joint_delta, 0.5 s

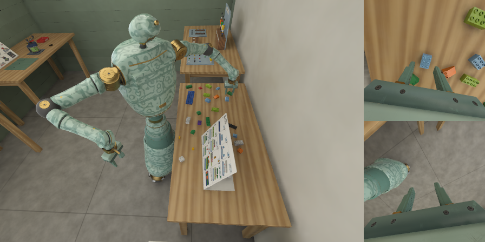R joints 67 93 -92 125 -128 78 165, 282 -431 223, 1 -1 -100, 47 -88 1, 50. L joints -13 75 -16 67 106 -63 -54, 248 653 85, 1 -1 -100, -75 -66 0, 48. Torso joints 439. Base. Camera 900 -456 1087, -52 42 -74, 66 75 -3

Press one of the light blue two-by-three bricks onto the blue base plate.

R500500500500500501500500 L561435483418461491445500 B500500500
